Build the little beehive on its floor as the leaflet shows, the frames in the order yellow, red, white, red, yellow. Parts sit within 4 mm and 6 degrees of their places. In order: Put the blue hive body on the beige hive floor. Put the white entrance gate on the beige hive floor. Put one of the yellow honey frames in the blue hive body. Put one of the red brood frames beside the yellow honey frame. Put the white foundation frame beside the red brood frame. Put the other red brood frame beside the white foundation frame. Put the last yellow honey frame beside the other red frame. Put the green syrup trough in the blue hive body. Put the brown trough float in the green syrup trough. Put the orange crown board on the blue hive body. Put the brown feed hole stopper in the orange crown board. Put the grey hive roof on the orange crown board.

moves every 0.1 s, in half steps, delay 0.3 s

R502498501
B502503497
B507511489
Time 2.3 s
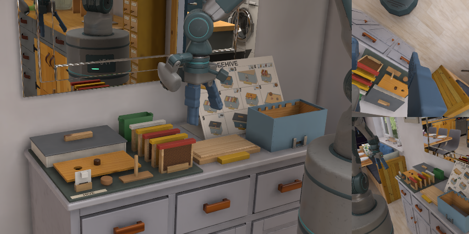C519 R519621580501600500436501423090e592497576

B514523479
B521534469
B527543460
R499498496 B532549453
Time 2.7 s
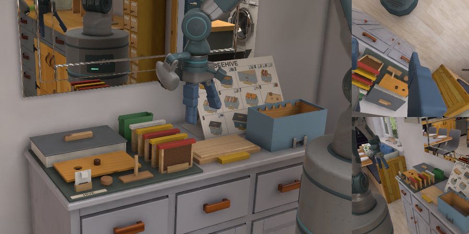C519 R513621583501600500433500426090e587498576

B535554449
B536555448
B536554449
B533551452
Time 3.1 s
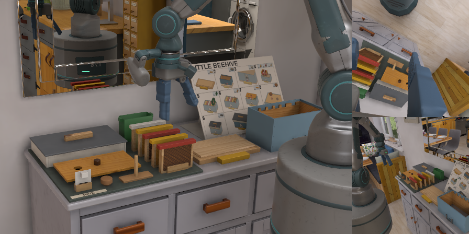C519 R492621592501600500423501436090e566497576

B529545458
B523536466
B516526476
B509515486
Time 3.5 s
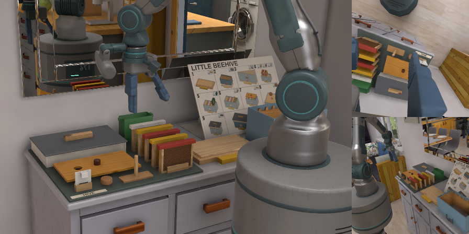C519 R473621605501600499415501447090e544497579

hold
hold
hold
hold
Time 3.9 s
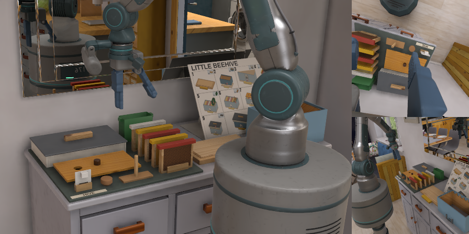C519 R468621609501600499414501450090e537497580

hold
hold
hold
R522498512500506500460
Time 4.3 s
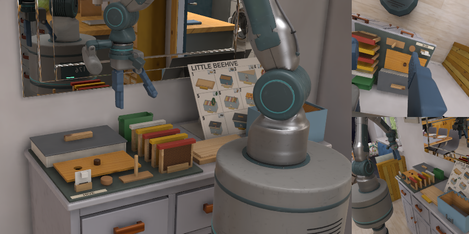C519 R468621609501600500414501450090e536497580

R542498527500512500460
R568496546500518500460
R586496557500524500460
R595496563500526500470
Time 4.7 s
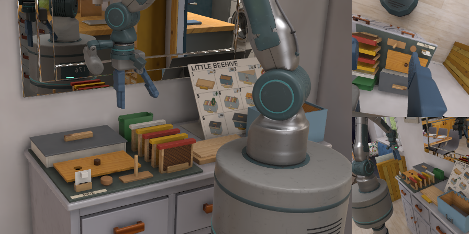C519 R474621612501600499411501455069e538497581

R597498565502526499500
R597498565502528499500
R597498565501528498500
R598498566501528498500
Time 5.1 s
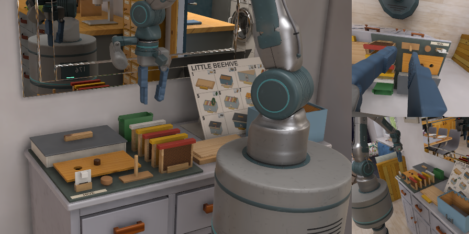C519 R490621624500600499405500470025e548494583

R598498566501526498500
R600498566501526498500
R600498566501528498500
R597498565503528497500
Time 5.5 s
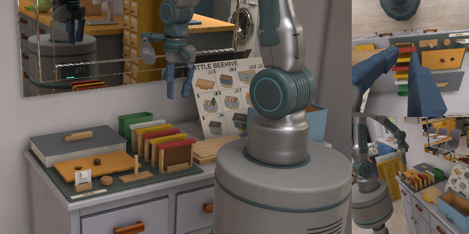C519 R512621639500600498400500491025e555493585

R597498565503528497500
R597498565501528498500
R598498566501526498500
R598498566501526498500
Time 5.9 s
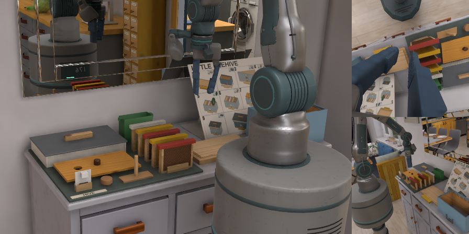C519 R529621651500600499400500509025e560493588

R597498565501528498500
R597500565501528498500
R597502565501528498500
R595504565501528498500
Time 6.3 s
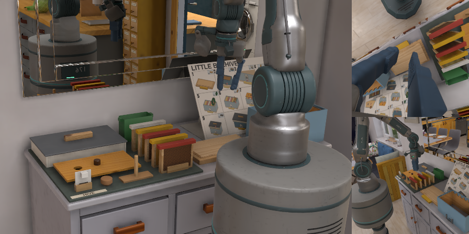C519 R549621664499600498404500529025e565495595

R595504565501526498500
R595506565503526497500
R596508563503528495500
R594512561501528498500
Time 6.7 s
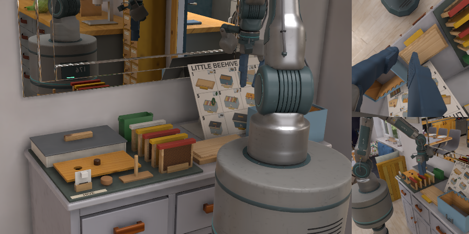C519 R568622678499600498412500547025e571498605

R593516564501526498500
R593520564501526498500
R592524562501526498500
R591530560501528498500
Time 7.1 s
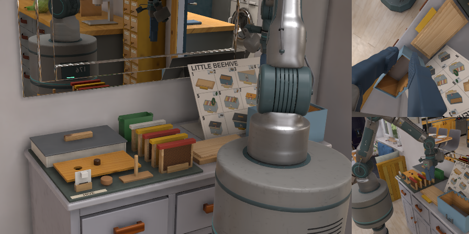C519 R588625692499600499423500563025e578504617

R589536559501526498500
R584548556501524498500
R576558552502522499500
R563574543502518499500
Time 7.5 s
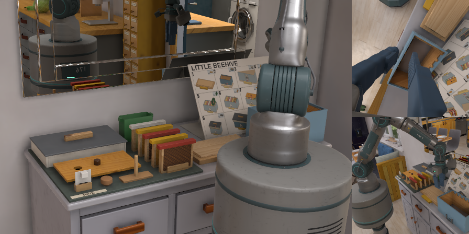C519 R609633706500600498438501578025e588514629

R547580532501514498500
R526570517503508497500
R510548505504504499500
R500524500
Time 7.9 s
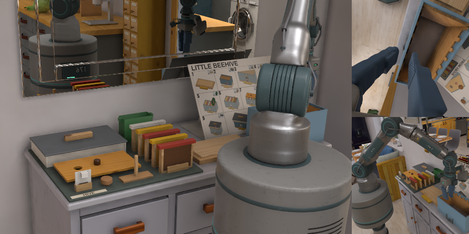C519 R621648715500600498448502585025e596528640

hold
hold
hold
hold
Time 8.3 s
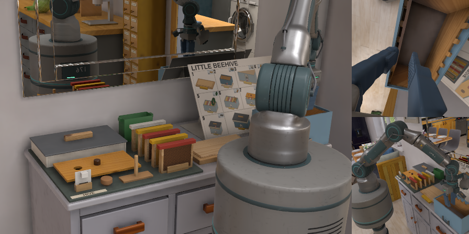C519 R622653715500600499449501586025e598532643

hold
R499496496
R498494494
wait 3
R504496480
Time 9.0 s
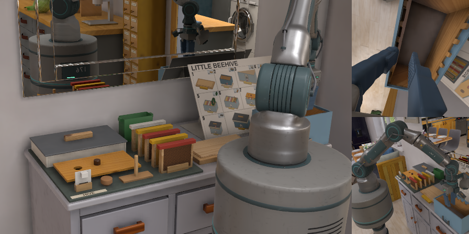C519 R622653715500600499449500586025e598531643

R509498462500498500500
R510512457
R508530466
R502552480498500501500
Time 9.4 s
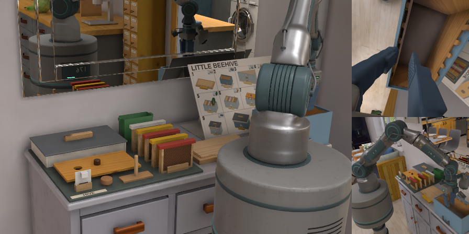C519 R623653710500600499448500585025e598529641

R500562492
R499564496
R499558496
R500540494
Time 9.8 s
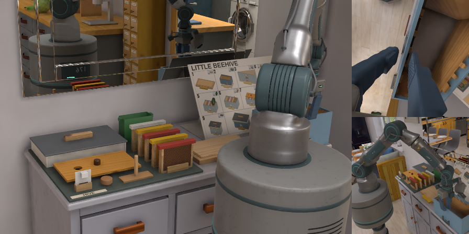C519 R624663707499600499448501585025e600533643

R501522491
R502506493
hold
hold
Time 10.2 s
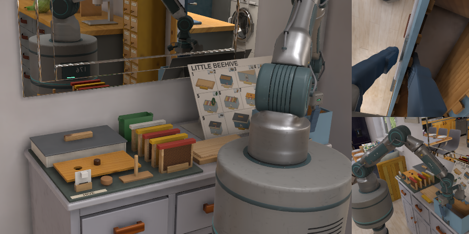C519 R624672707499600499448501585025e602538646

R501498496500500500481
hold
hold
hold
hold
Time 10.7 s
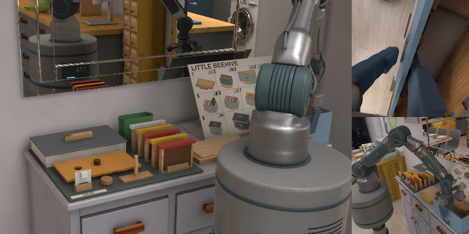C519 R624672707499600499448501585017e602538646

hold
R499494498
R499484498
R499472498
R498462499
R499464498
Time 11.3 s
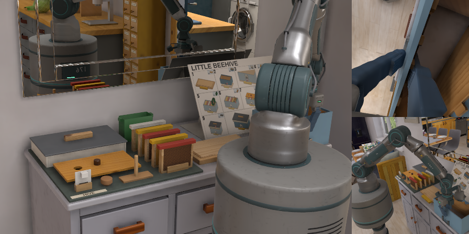C519 R624672706500600498448501585011e602538646

R499474498
R500486500502500501500
hold
R499494498
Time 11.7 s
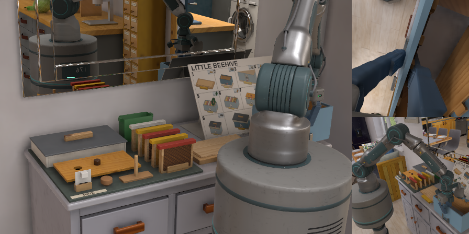C519 R624667706500600498448502585011e601535644

R496492495
R483482491
R464474486503500503500
R439472477
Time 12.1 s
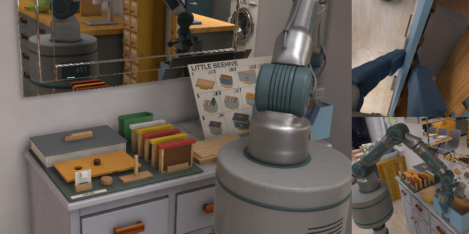C519 R624666706500600498448502585011e601534644

R416478465502500501500
R402484461
R398488460
R400492459
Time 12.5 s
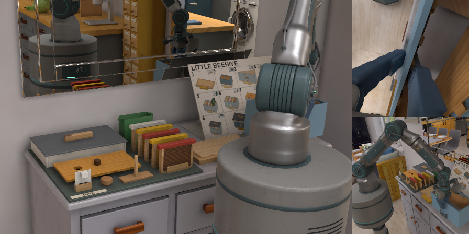C519 R610662701500600499448500585011e595527641

R399494458
R397494458
R398494460
R398494460501502502500
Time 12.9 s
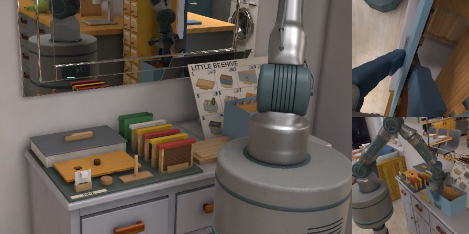C519 R592662694500600499448501585011e583521638

R398496460
R400498461
R409500463
R431502471501500504500
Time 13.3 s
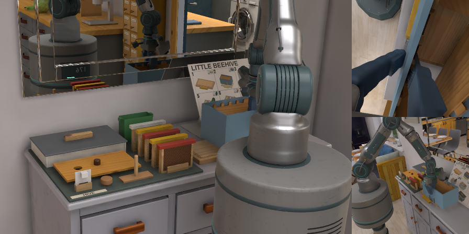C519 R571662686501600499449501586011e571517635

R455504482
R479502492
hold
hold
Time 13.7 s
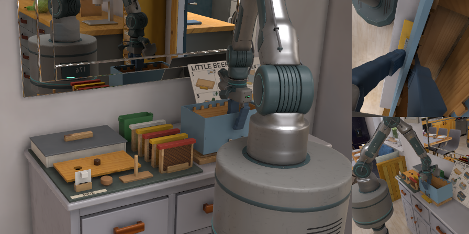C519 R556663680500600499449501586011e563516633

hold
R499496498
R499500498
R499506498
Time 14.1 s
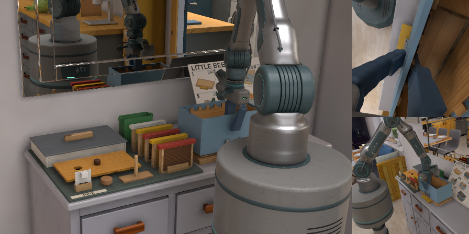C519 R555663680499600498449501586011e562517634

R499510498
R499512498
R499512496
hold
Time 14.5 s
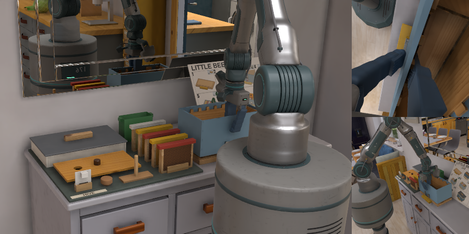C519 R555666680499600498449501586011e562518635

hold
R499494498502502501500
hold
hold
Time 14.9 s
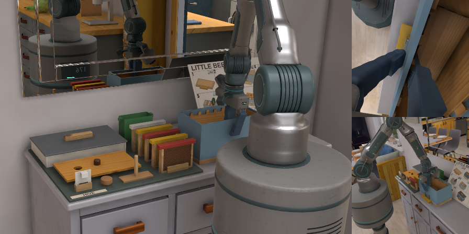C519 R555668680499600499449501586011e562519636

R499498498500500500510
R499498498500500500507
hold
hold
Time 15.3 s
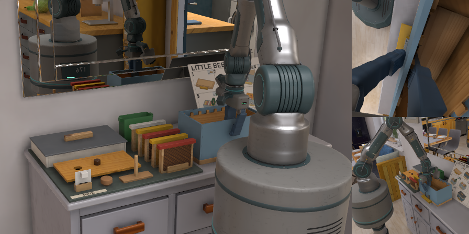C519 R555668680500600498450501586011e562520637

R499494498
R498474499
R498450499
R498418499
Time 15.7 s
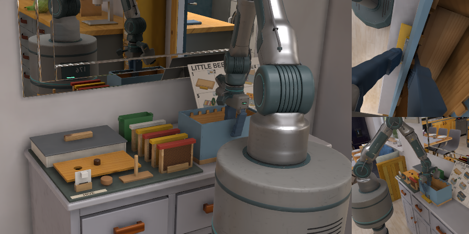C519 R555668680499600499450501586018e562519636

R494400495500498500500
R468418476500486500500
R435452453499474498500
R411480435499466498500
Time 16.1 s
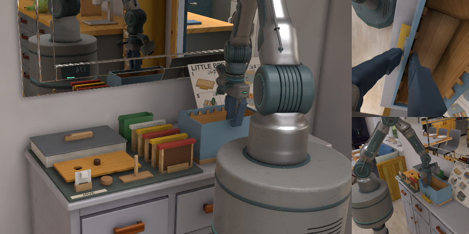C519 R554651680499600499449500586018e563511627

R404490431502464499500
R405496429500462500500
R405498429500462500500
R403498429500462500500
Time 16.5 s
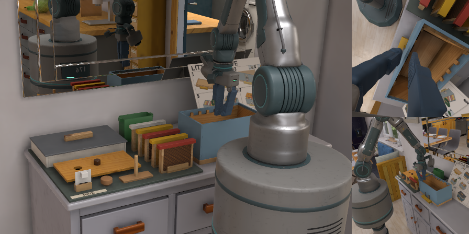C519 R539647669501600500432501573018e556505616

R403498429501462502500
R403498429499462502500
R403498429499462502500
R404498431498462501500
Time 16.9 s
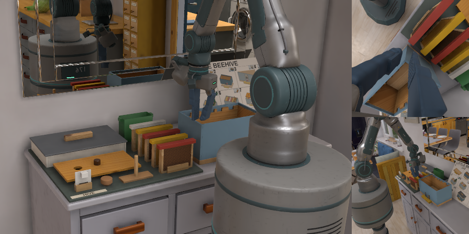C519 R519647655502600501415501552018e546503609

R404500431501460502511
R404500431501460502500
R403500429499462502500
R403502429499462502500
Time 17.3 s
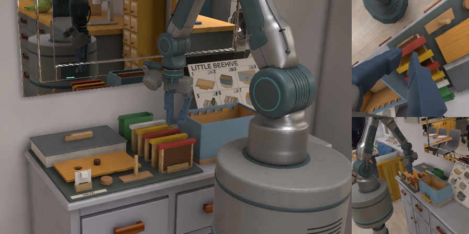C519 R500647641502600502404501527018e536504602

R404506431499462502500
R406508430498462501500
R404510433499462502500
R404514433499462502500
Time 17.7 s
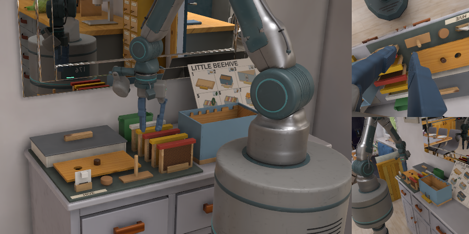C519 R477648626501600503400501496029e526506595

R406518432499464502500
R408526432501464502500
R411534435501464502500
R419550441499468502500
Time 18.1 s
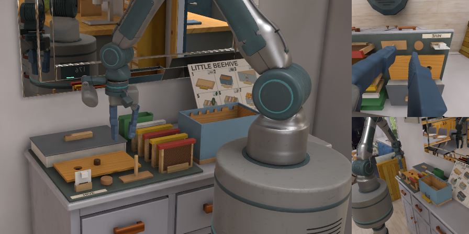C519 R460650614501600503404501473029e514511590

R433562451499472502500
R459560469499482502500
R481546485499492502500
R497524497
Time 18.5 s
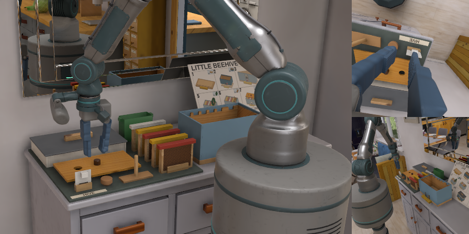C519 R443660602500600503413502451029e500521585

R502508499
hold
hold
hold
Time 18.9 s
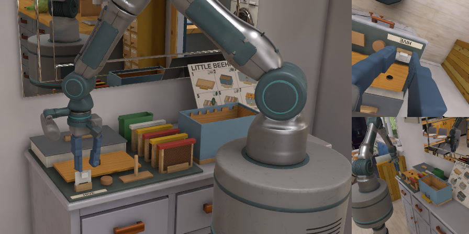C519 R440667600499600503414501448029e496526585

hold
R504496501
R507498502
hold
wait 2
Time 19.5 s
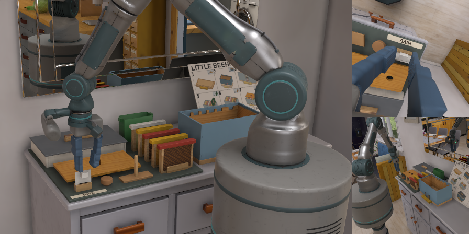C519 R440667600499600503414501448029e496526585

R500510500
R500522500
R502532501501500502500
R504532501
R506526500
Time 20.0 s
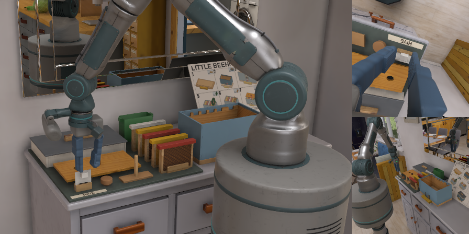C519 R440669600499600502414501448029e495528585

R506514500
R504504501
hold
hold
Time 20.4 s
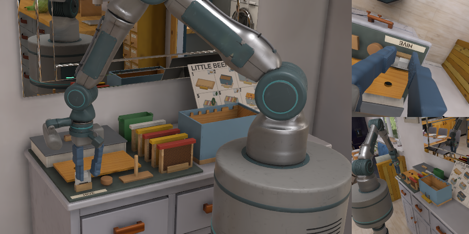C519 R441675601498600503414500448029e492531586

R504498499500500500481
hold
hold
hold
hold
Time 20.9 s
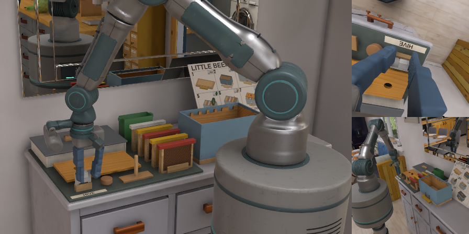C519 R441676601498600503414500448029e492531586

hold
R502490499
R502480499
R502464499
R502452499
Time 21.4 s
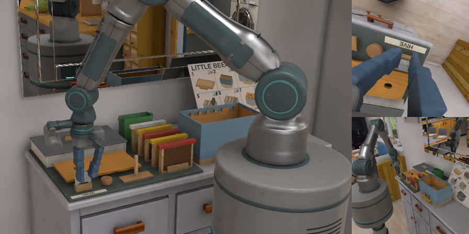C519 R441676601498600503414500448019e492531586

R502450499
R502462499
R502476499
R502488499
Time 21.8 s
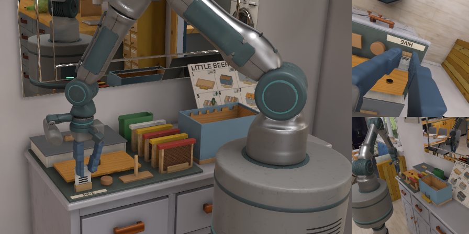C519 R441667601498600503414500448019e496526585

hold
hold
R504474501
R510450505
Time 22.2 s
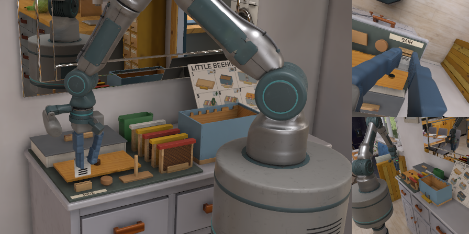C519 R441664601499600503414500448019e498524585

R526426515
R546416526
R565420537
R580434544
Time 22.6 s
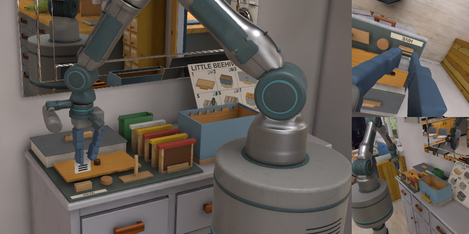C519 R442658602498600503414500448019e503519585

R590450548
R595460551
R597470552
R600476553
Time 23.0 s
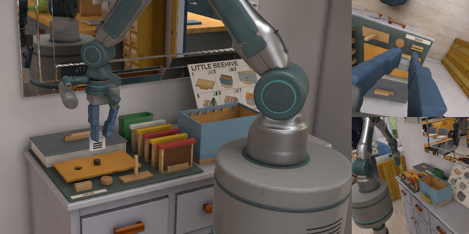C519 R455643610497600502414499448019e519507586

R600482555
R601486557500500500500
R601490557
R601492557
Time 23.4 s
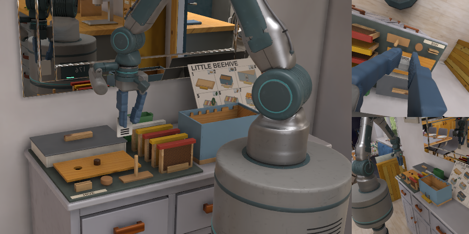C519 R475638620497600502414499448019e533501589

R601494557
R600496560
R602500559
R601500557
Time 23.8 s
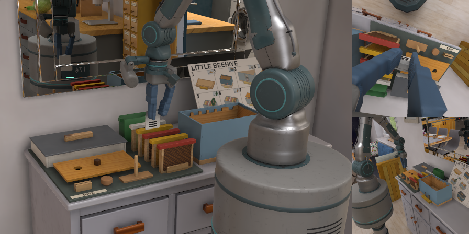C519 R495636632496600501414497448019e544497592

R601500557
R601498557
R601500557499502498500
R601500557
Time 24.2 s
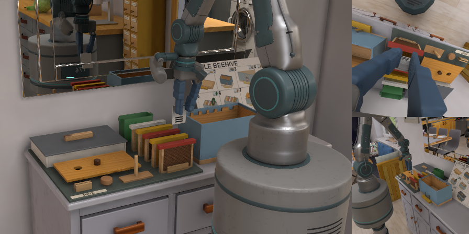C519 R516636644496600501414497448019e552496596

R601502557
R601502557
R599504558
R594508555
